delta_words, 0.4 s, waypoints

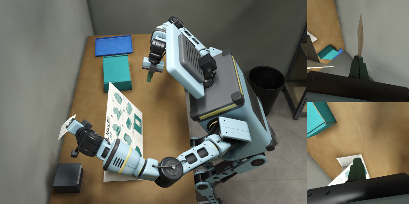R -66 1140 1219, -27 95 -16, 96 26 -7, 0. L -365 972 794, -50 34 79, -58 -82 -1, 0. Base. Camera 1323, -3 74 68, 100 4 0

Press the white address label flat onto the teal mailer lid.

R away 1 open 1 L away 1 B502440500
